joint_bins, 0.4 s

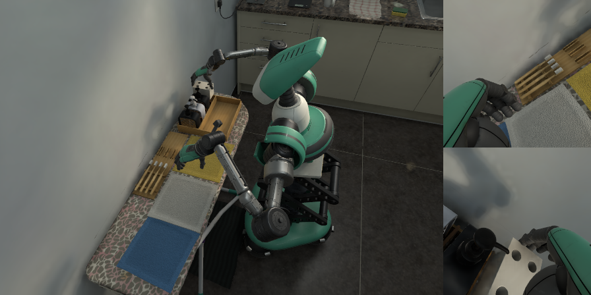R joints 102 68 -81 108 -115 70 -137, 590 -287 899, 0 -3 -100, 100 -1 0, 96, tips 16 -7 124, 21 107 123, 4 107 124, -12 113 117, -28 102 103. L joints 124 100 -76 137 90 -85 37, 401 324 1006, 1 0 -100, -100 0 -1, 59, tips 15 -10 124, 21 -84 125, 4 -84 125, -12 -84 122, -28 -86 109. Torso joints 148. Base. Camera 49 923 1903, 23 -61 -76, -95 -30 -5

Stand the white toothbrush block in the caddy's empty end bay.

123 127 125 128 120 124 131 224 128 128 128 128 128 128 128 128 128 128 128 128 128 128 128 128 128 128 128 128 128 128 158 128 128 128 128 128 128 128 128 128 128 128 128 128 128 128 128 128 128 128
